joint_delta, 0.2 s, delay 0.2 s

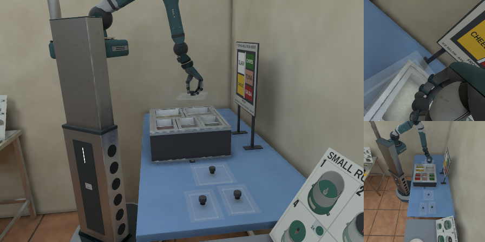R joints 59 51 119 -11 0, 302 -369 1027, -14 23 -96, 49 -83 -27, 17, tips 15 31 124, 24 63 125, 6 63 125. Torso joints 935. Base. Camera -997 -1045 1326, 83 48 -30, 49 -87 -4

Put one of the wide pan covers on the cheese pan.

R500500500499500485t502515496i499492498m500493498 B401494570
